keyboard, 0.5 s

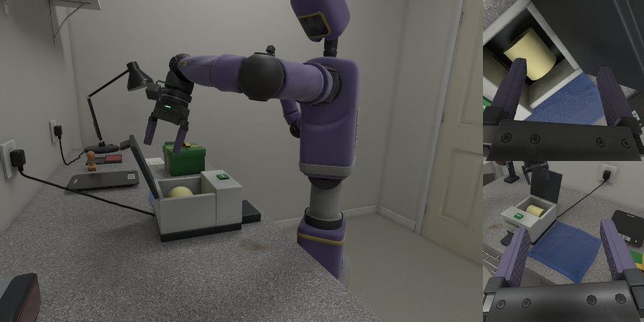R 45 -38 1070, -64 8 -77, -77 -17 62, 68. L -177 126 652, -26 94 -23, -92 -16 37, 68. Camera 1243, 1 24 97, 100 -2 0

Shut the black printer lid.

L> a25 r19 s10 k8 e18 j2
